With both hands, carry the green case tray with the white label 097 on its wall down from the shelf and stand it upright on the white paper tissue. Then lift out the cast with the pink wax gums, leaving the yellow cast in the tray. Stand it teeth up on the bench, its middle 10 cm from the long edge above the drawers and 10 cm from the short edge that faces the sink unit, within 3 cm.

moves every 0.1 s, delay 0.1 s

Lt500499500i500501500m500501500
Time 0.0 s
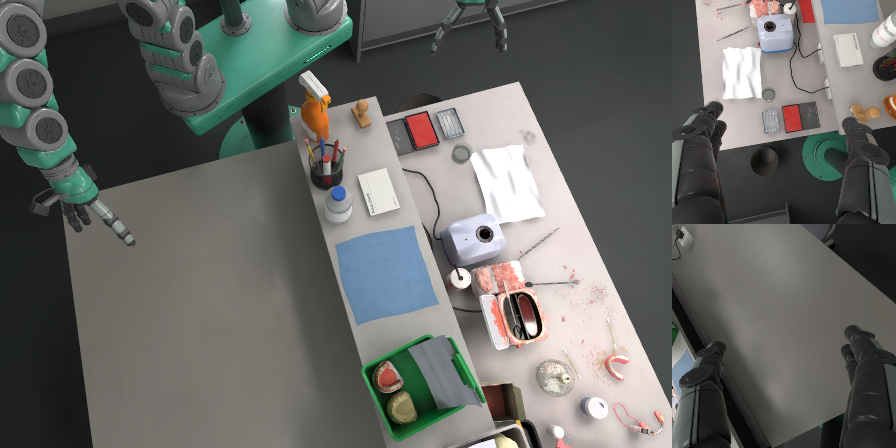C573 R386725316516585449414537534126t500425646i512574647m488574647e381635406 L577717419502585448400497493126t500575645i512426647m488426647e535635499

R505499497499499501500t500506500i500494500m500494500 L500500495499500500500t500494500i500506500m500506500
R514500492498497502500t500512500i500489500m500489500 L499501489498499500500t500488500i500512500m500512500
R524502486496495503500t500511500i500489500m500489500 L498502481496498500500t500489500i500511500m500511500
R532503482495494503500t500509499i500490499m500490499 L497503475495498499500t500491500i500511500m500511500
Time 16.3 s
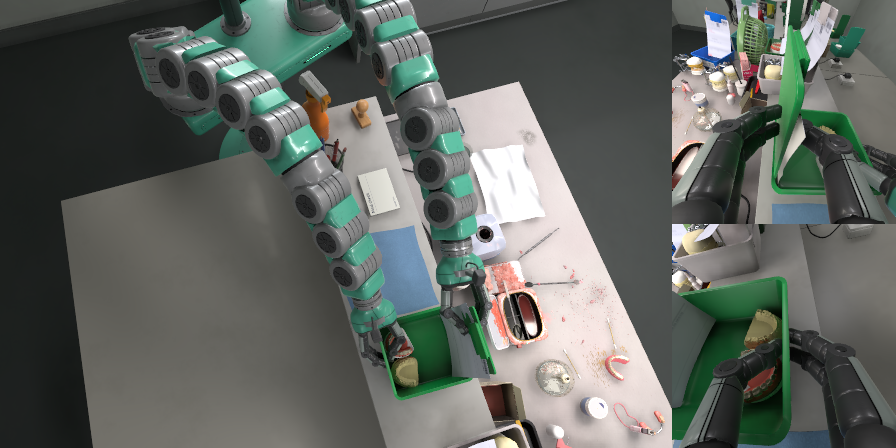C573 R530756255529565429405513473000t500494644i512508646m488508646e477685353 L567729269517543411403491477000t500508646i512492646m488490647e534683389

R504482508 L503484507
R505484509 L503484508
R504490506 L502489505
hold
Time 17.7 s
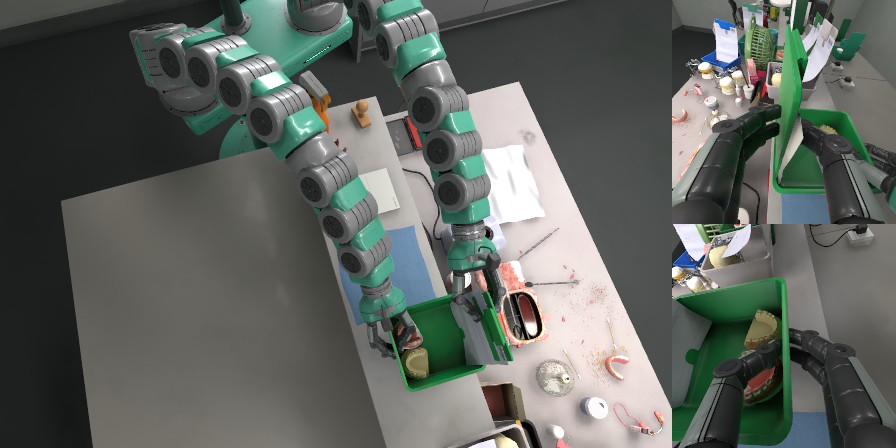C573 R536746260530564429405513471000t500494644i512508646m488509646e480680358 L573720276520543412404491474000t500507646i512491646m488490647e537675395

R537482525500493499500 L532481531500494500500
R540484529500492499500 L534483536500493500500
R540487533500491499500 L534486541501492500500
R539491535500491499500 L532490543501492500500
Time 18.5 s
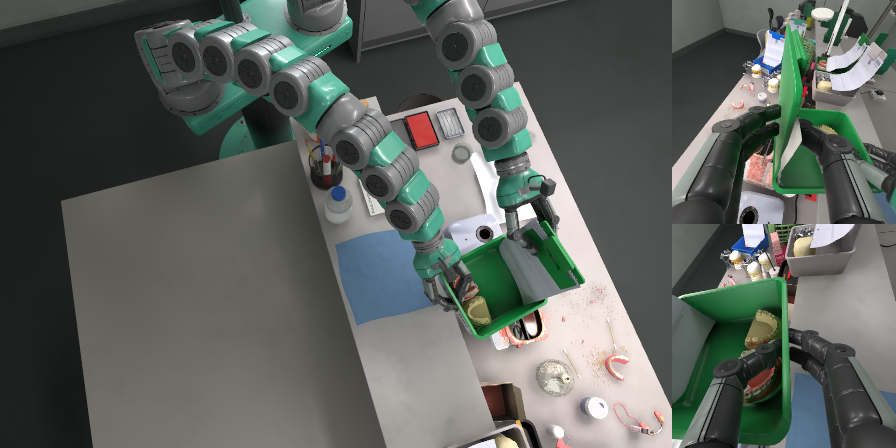C573 R566736284545564437413514452000t500494644i512508646m488509646e489677369 L599710306536543417410491456000t500507646i512491646m488490647e544661416

R531501544501492499500e510502524 L525501550501493500500
R528503545501492499500e509503525 L524504550501493500500
R526504546501493498500 L521504550501494500500
R525506547501493498500 L521508551501495501500
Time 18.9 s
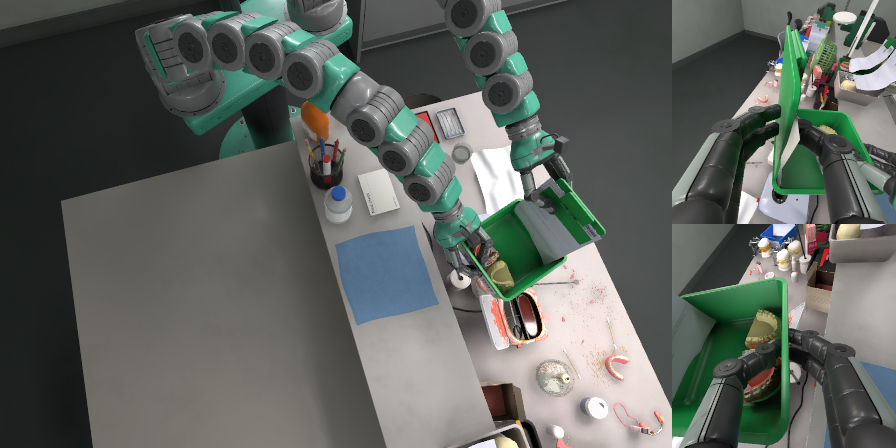C573 R580738305553564444420516442000t500494644i512508646m488509646e495678382 L611711330546543422416492446000t500507646i512491646m488490647e549656435

R524507548501493498500 L520508551501495500500
R521511548501494497500 L518511551501495500500
R519514548501495497500 L517515551501496500500
R517518549501495498500 L515518551501497501500
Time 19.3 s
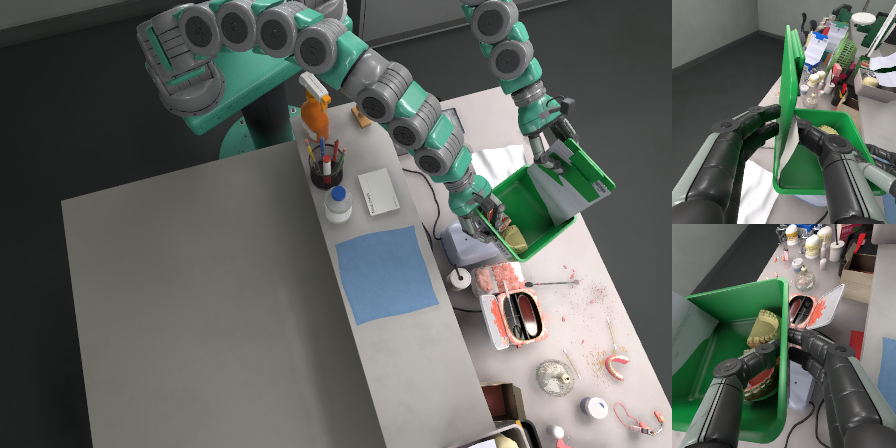C573 R589741322559563449425519436000t500494644i512508646m488509646e498678391 L618715349551543425419493441000t500507646i512491646m488489647e554655449

R515521548501495498500 L514521549501497501500
R513526546501496498500 L512528547
R510531543501497498500 L510534543501498500500
R509537539501497498500 L508538539
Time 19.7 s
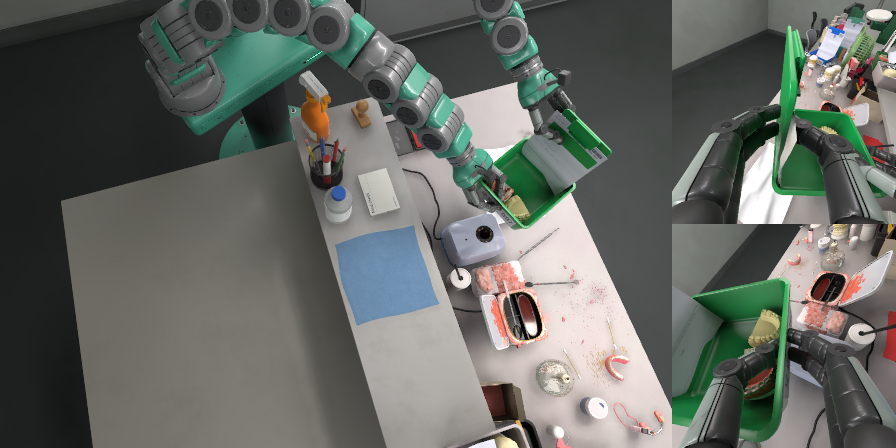C573 R595750342564562455430522432000t500494644i512508646m488509646e502682405 L624724370554543428422493438000t500507646i512491646m488489647e561661468

R506543534501497498500e510524522 L506544532501499500500
R505545528e512525517 L505546526
R502546520e513524510 L502547518
R501543514e510526506 L501543512
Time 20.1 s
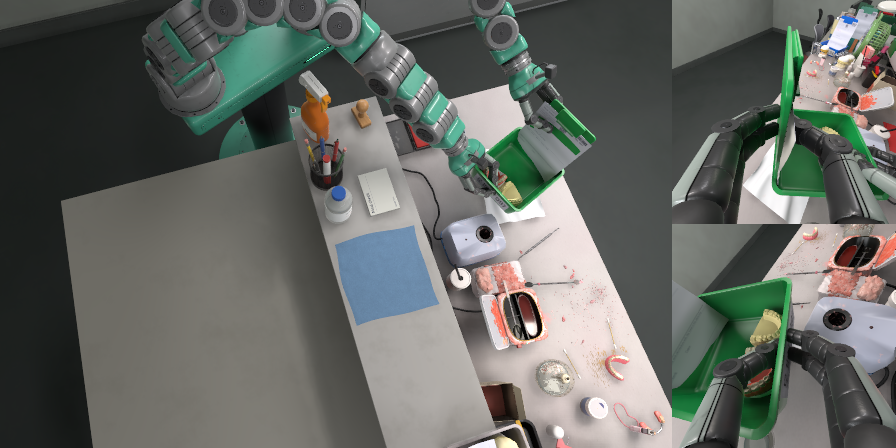C573 R599767356567561458434524429000t500494644i512508646m488509646e507691414 L627741384556543429423494436000t500506646i512490647m488489647e570676483

R501535509e507525503 L501537508e512530506
R501529505e505521500 L500530504e509521500
R501523503e504517498 L500524502e507515497
R501518501e503513498 L499519500e505510495
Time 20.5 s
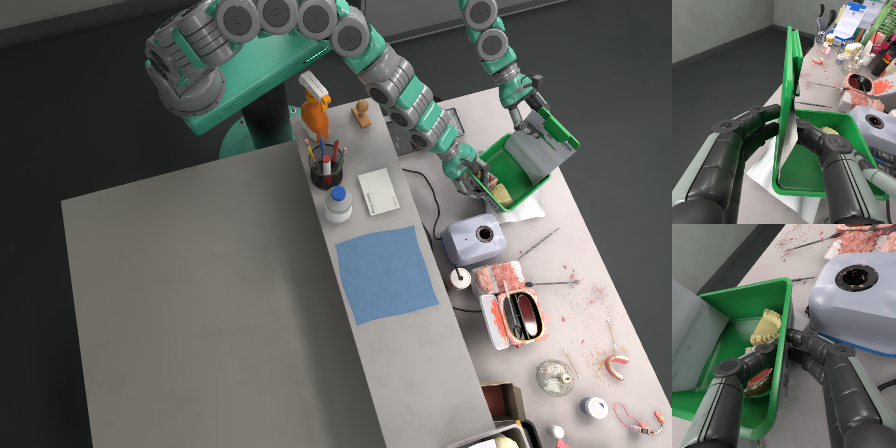C573 R599783360567561458434524429000t500494645i512508646m488509646e510701415 L628757388556543429423494436000t500506646i512490647m488489647e576690487

R501511500 L499513499e504505495
R501506499 L499508499e502502496
hold
R500500500
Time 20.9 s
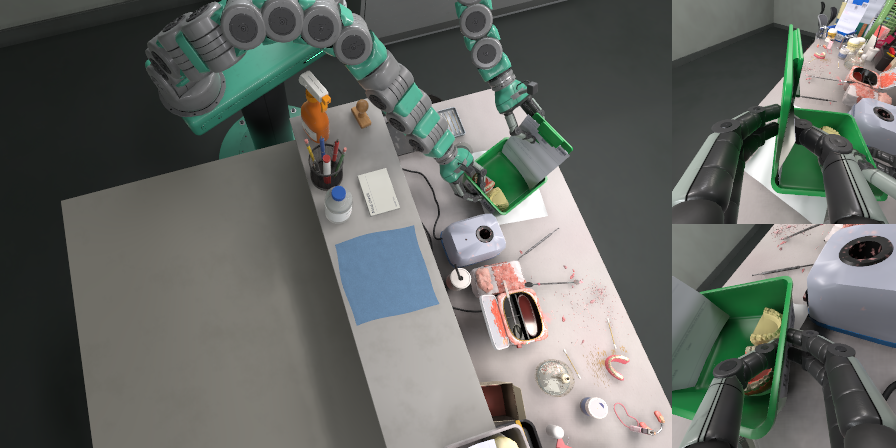C573 R599789360567561458434524429000t500494645i512508646m488509646e512705414 L627763388555543429423494436000t500506646i512490646m488489647e577693485

hold
hold
hold
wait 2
R505492498499501499500t500517491i500485493m500484493 L500501499500501501500
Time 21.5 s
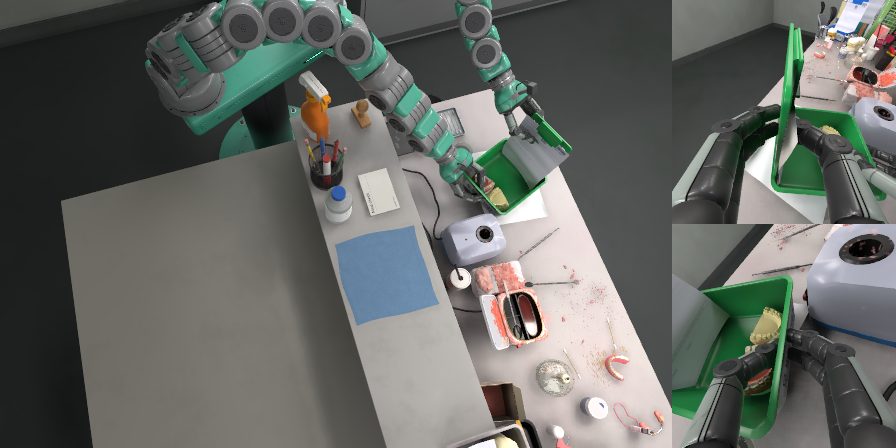C573 R599789360567561458434524429000t500494645i512508646m488509646e511705414 L627763388555543429423494436000t500506646i512490646m488489648e577693485

R505492498499502500500t500508496i500493497m500493497 L501501499499502501500t500485491i500512494m500514493
R499502502499502502500t500499500i500499500m500499500 L499502499499503502500t500507498i500494499m500495498e503504504
R496506504t500498500i500500499m500499499 Lt500523500i500483500m500484499e502501501
R498502502t500497500i500501499m500500499 Lt500529501i500475501m500476500
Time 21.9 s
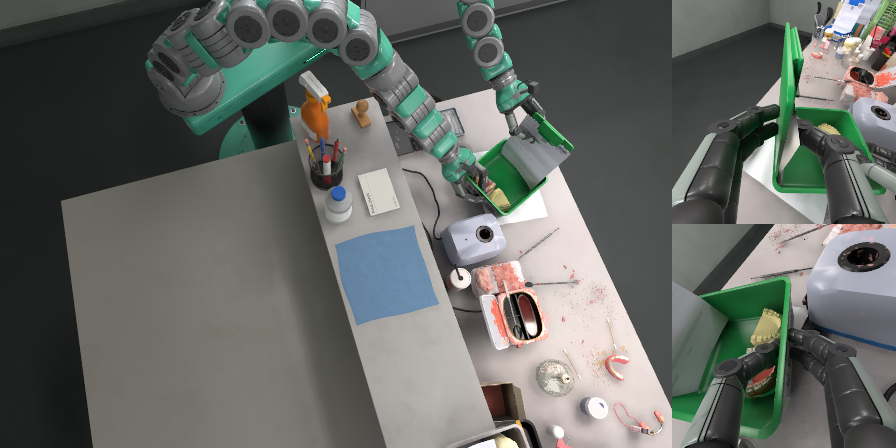C573 R599789360566561456432523431001t500493645i512510647m488511647e515701412 L627763388553543427421492439005t500508644i512487646m488487646e578694487

R502492500501499499500t500498500i500501499m500501499 L499499501500499500500t500526501i500476500m500475500
R502491500501498498500t500496500i500503500m500503500 L498498503501498499500t500515500i500486500m500485500
R496498502501498499500t500490500i500510500m500510500 L496499504501498499500m500494500
R491496504501499501500t500486501i500515500m500514500 L493499509
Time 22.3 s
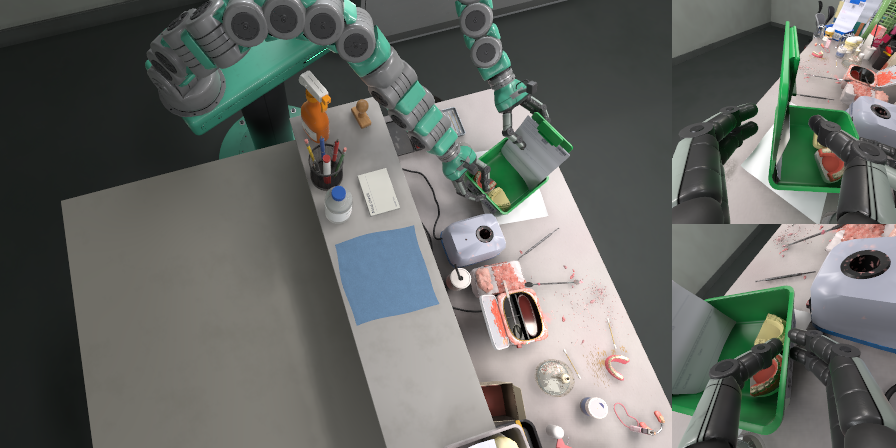C573 R600786361568560457434525429010t500487645i512514646m488515646e512702415 L626763389554544428423493437059t500538645i512462647m488462647e577692486

R489485506501500503500i500510500m500510500 L491498513501499500500
R489470506500501504500i500504500m500504500 L491498513501500501500
R486462506500502506500t500497500e490466516 L491500510502501503500
R480455503500503509500e488459514 L490501507504501505500
